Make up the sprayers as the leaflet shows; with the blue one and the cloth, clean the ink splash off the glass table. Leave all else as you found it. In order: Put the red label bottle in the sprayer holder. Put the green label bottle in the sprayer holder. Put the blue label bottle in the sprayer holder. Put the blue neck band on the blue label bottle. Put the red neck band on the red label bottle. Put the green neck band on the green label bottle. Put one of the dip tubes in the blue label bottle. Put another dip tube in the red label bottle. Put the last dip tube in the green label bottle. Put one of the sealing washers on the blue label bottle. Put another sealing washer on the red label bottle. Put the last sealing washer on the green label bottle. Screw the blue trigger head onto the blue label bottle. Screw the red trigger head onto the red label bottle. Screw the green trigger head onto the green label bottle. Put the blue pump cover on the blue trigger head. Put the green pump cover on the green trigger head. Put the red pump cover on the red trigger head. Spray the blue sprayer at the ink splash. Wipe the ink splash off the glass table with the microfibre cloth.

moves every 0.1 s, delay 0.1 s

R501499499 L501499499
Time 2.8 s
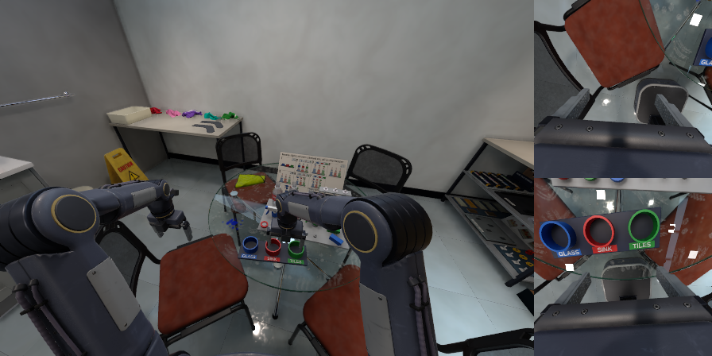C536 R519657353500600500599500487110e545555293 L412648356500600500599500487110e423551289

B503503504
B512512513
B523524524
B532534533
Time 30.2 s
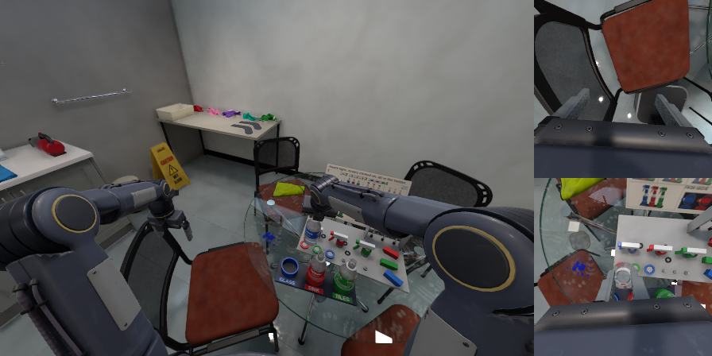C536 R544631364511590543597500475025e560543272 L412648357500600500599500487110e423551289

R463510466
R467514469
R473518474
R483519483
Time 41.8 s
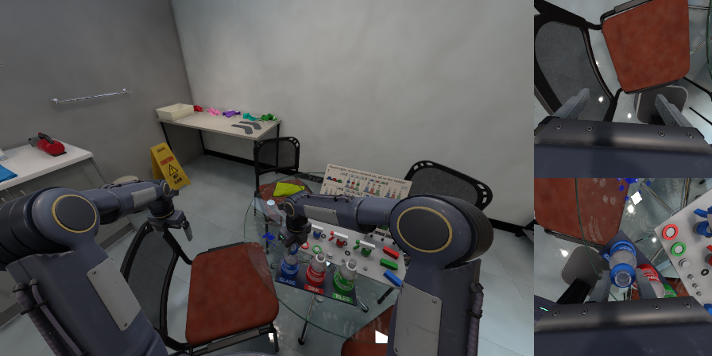C536 R525653346500600500582500558039e563553290 L412648356500600500599500487110e423551289

R500505499
hold
hold
hold
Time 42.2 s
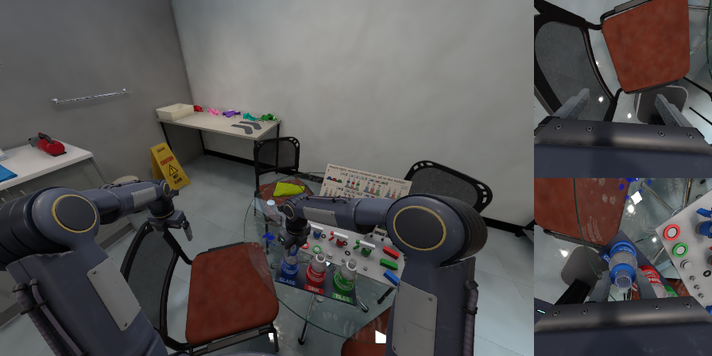C536 R525655346500600500582500558039e563554291 L412648356500600500599500487110e423551289

R501499499500500500511
hold
hold
hold
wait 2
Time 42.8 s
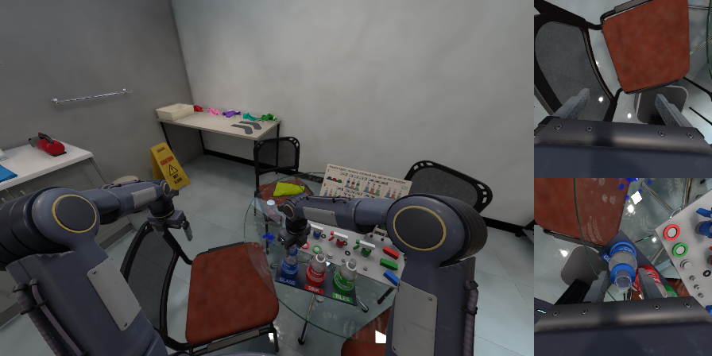C536 R525655346500600500582500558050e563554291 L412649356500600500599500487110e423551289

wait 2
R501488499
R501476499
R503472503
R507475508
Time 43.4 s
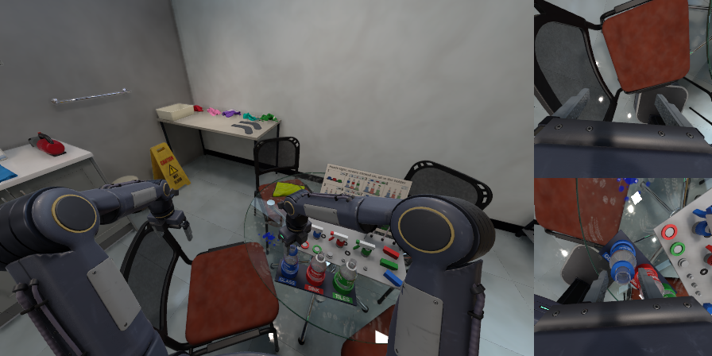C536 R525648346500600500582500558050e564552288 L412648356500600500599500487110e423551289

R513484517
R519494525
R524507532
R526516535
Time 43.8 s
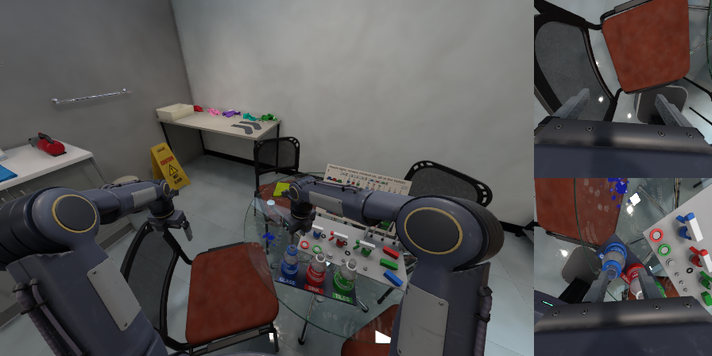C536 R531643355500600500582500558050e566555292 L412649357500600500599500487110e423551289

R525525534
R523532530
R519538525501499500500
R514542519
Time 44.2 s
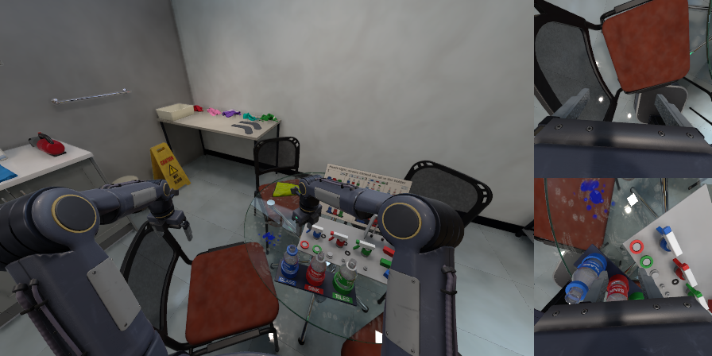C536 R541655369500600500582500558050e567566303 L412649356500600500599500487110e422551288

R510546513
R507546509
R504538504500500501500
R502527501
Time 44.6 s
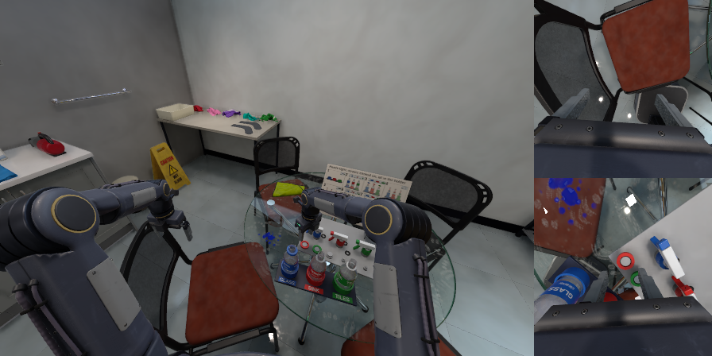C536 R545675375500600500581500558050e567576311 L412648356500600500599500487110e422551288

R501514499
hold
R500499499
hold
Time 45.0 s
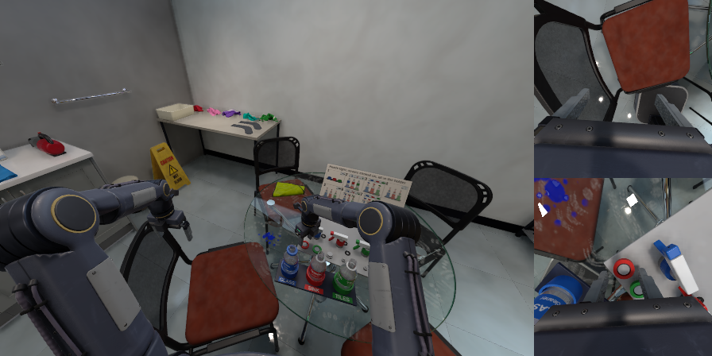C536 R545680375500600500581500558050e567578312 L412648356500600500599500487110e423551288

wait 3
R500499499
hold
hold
R502509498
R503517498500500499500
R503519499
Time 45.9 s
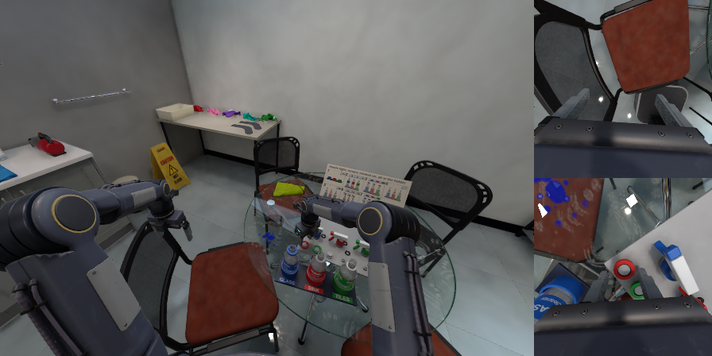C536 R545681375499600500581500558050e567579313 L412648356500600500599500487110e423551288

R501514499
R501508499
hold
R500500499
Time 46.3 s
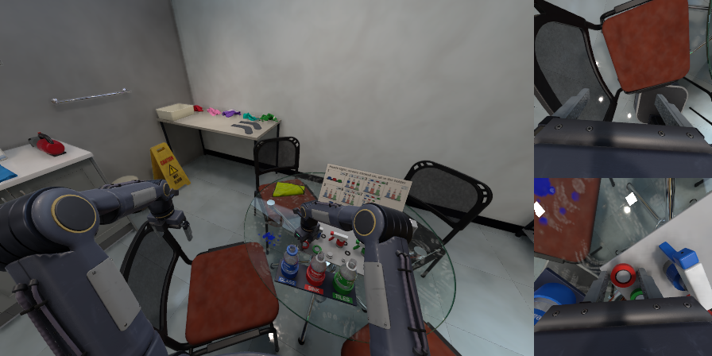C536 R545688375500600500581500558050e566582315 L412648356500600500599500487110e422551288

R500500499501500500485
hold
hold
hold
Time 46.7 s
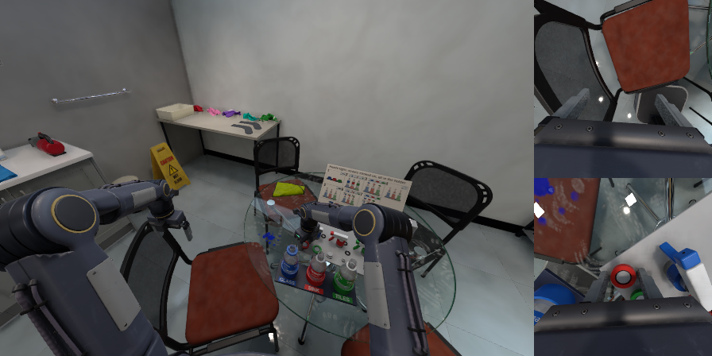C536 R545688375501600501581499558050e566582315 L412648356500600500599500487110e423551288

hold
hold
R501499499500500500493
R501499499500500500504
hold
R500499499
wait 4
R501486499
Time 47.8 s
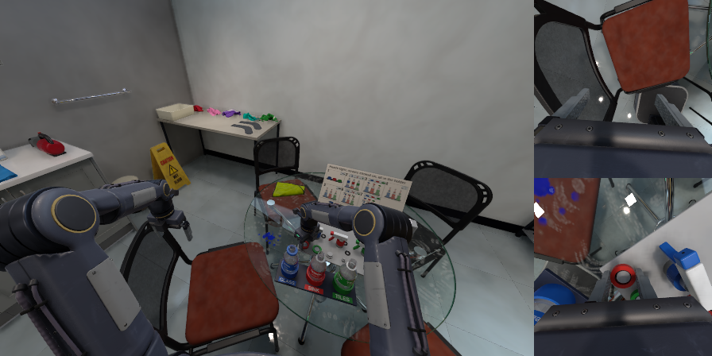C536 R545688375501600500581499558040e566582315 L412648356500600500599500487110e423551288

R501470498
R501456495e507478486
R502450490
R503448483
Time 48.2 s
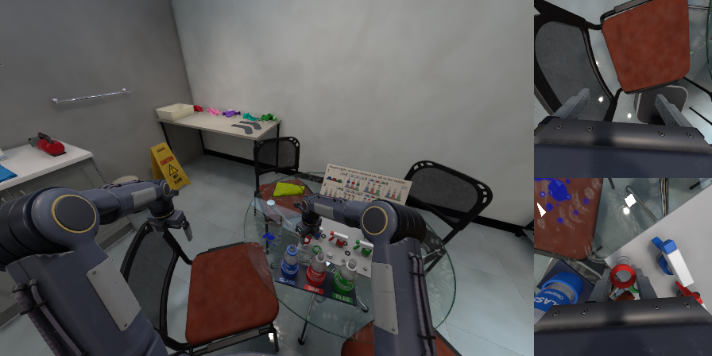C536 R546672373501600501581499558040e568573309 L412649356500600500599500487110e422551288

R503449475
R504456468
R505461462
R506466457
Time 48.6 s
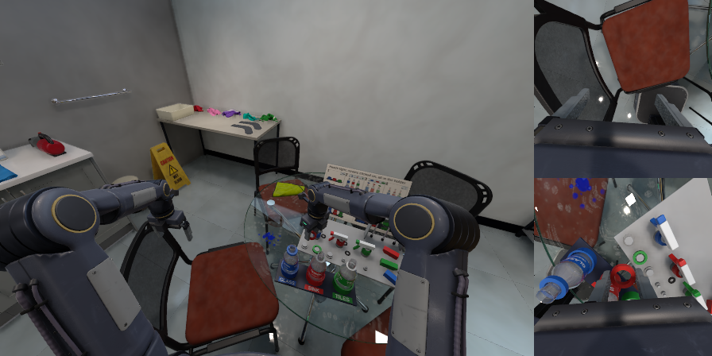C536 R547653360501600501581499558040e572558294 L412649356500600500599500487110e422551289

R506470454
R506479458
R505487465
R503500476
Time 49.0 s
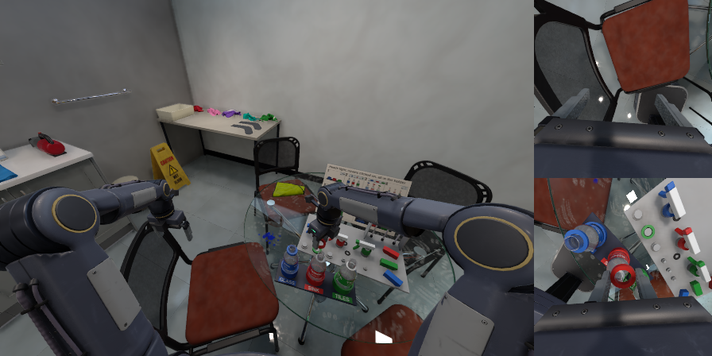C536 R550643343501600501581499558040e576549278 L412649357500600500599500487110e422551289

R502509485
R501509493
R501503497
hold
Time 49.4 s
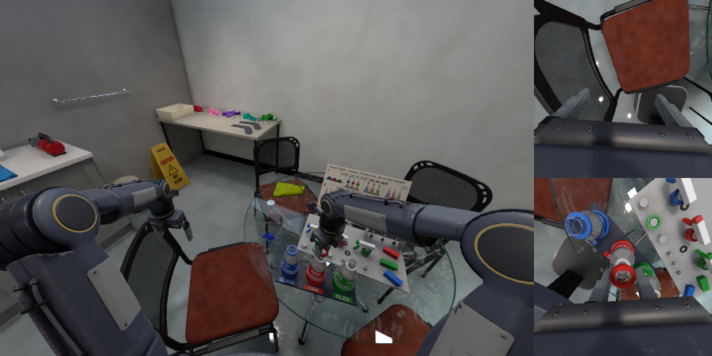C536 R550646339501600500581499558040e577548276 L412649357500600500599500487110e422551289

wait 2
R500502499
R500504499
R500505499
R500505498
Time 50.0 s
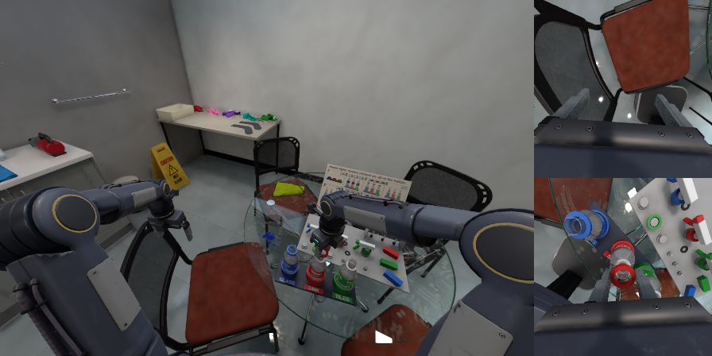C536 R550647339501600501581499558040e577548277 L412649357500600500599500487110e422551289

R500505498
R500505499
R501505500
R501506499
